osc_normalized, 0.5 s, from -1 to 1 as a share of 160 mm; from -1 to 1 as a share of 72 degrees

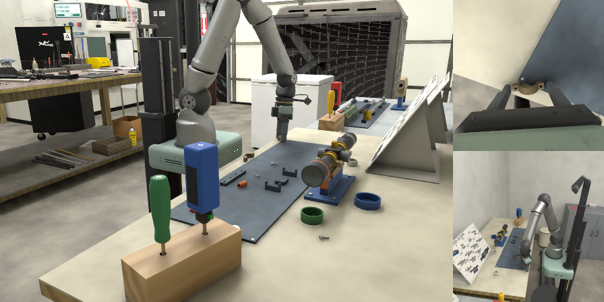R 283 219 15, -1 -15 -99, 56 -82 11, 76. Base. Camera 791 -1048 378, -49 82 -30, 86 51 -2

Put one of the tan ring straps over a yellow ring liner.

[-0.003, 0.000, -0.009, 0.000, 0.000, 0.000, -0.01, 0.000, 0.000, 0.000]
